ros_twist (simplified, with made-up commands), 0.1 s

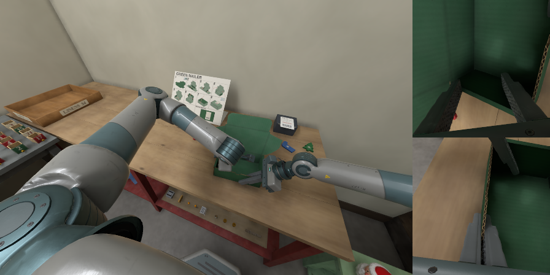R 489 33 20, -9 65 -76, 99 16 1, 3. L 547 162 61, 52 26 -81, -76 -30 -58, 67. Base. Head 26 43. Camera 125 37 594, 65 32 -68, 44 -90 0

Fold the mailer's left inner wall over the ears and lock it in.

right_twist: {linear: {x: 0.000, y: 0.000, z: 0.000}, angular: {x: 0.00, y: 0.00, z: 0.00}}
right_gripper: {position: 0.000}
left_twist: {linear: {x: -0.012, y: -0.024, z: 0.116}, angular: {x: -0.22, y: 0.50, z: -0.36}}
left_gripper: {position: 0.066}
cmd_vel: {linear: {x: 0.000, y: 0.000}, angular: {z: 0.00}}
head: {pan: 0.00, tilt: 0.00}
